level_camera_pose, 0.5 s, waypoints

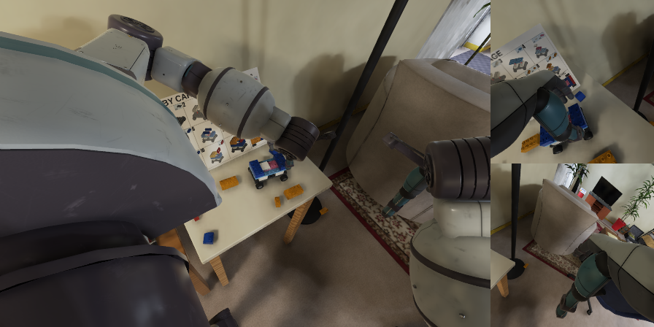R 381 457 246, 0 100 0, 85 0 52, 119, tips 21 -14 152, 30 130 154, 6 130 155. L 129 601 486, 12 99 5, 34 0 -94, 74, tips 22 -11 153, 30 -106 155, 5 -106 155. Base. Head 58 53. Camera 1457, 0 80 60, 100 0 0
R595614312500600500585500552119t500500500i500500500m500500500 L532650371512599505534500406074t500500500i500500500m500500500 B500500500 E500500

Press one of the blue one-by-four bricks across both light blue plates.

L529641376512599504529500404051t500487500i500512500m500513500
